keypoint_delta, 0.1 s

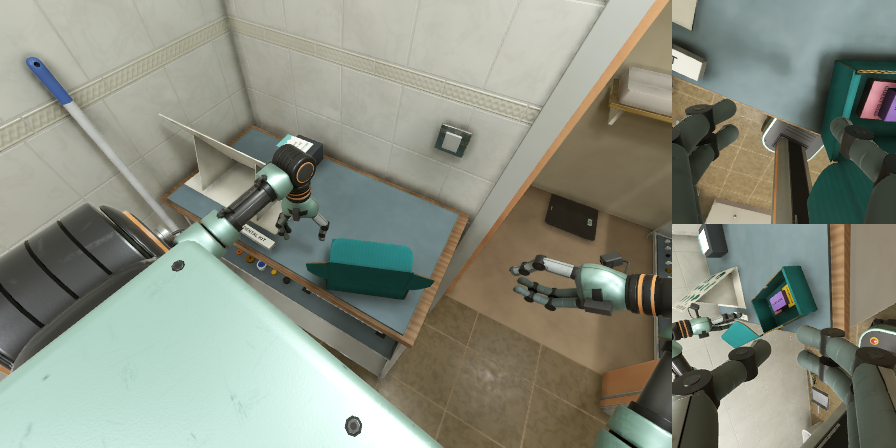R 353 523 250, -60 65 46, 51 76 -41, 21, tips 0 -19 146, 12 18 147, -12 19 147. L -88 670 453, 1 100 -7, 99 -2 -16, 77, tips 0 48 146, 12 -47 147, -12 -46 147. Base. Head 38 54. Camera 806, 0 81 59, 100 0 0

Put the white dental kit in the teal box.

R499500500499497503503504499t500500500i500500500m500500500 L499500501505501498497501500t500500500i500500500m500500500 B507470538
